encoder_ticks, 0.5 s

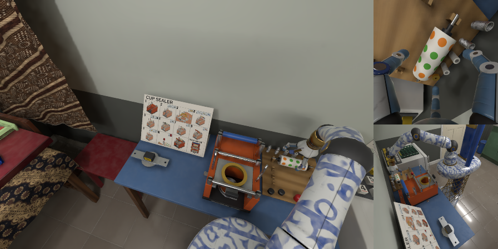R joints 24 64 2 62 4 45 -27, 656 -238 848, 18 0 -98, 98 2 18, 117, tips 0 -66 146, 58 33 146, -58 33 147. Torso joints 580. Base. Camera 16 176 1605, 66 21 -72, 31 -95 0
2324,2774,2069,2756,2088,2558,1742,117,0,-66,146,58,33,146,-58,33,147,580,0,0,2048

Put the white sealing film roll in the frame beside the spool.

2319,2850,2068,2696,2088,2544,1745,77,0,-52,146,37,22,146,-37,22,146,580,0,0,2048
